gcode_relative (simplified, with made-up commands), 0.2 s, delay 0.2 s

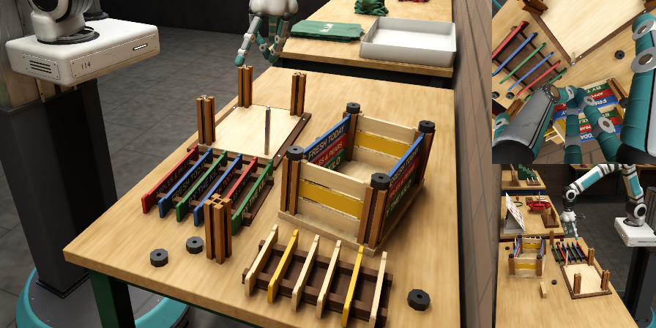R 544 154 277, -1 0 -100, 99 15 -1, 0, tips 0 -7 146, 101 -33 138, 6 4 150, -6 4 150, -105 -34 136. Base. Camera 979 -702 558, -43 74 -51, 86 51 0

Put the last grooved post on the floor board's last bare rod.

G91 G1 X2.1 Y-8.5 Z0.0 A0.0 B0.1 C-0.5 S0.0
M100 (thumb) 0.0 -7.5 1.4
M100 (index) 3.6 -1.1 -2.6
M100 (middle) 5.8 8.1 2.3
M100 (ring) -5.3 7.5 1.6
M100 (little) -2.6 -1.0 -2.6
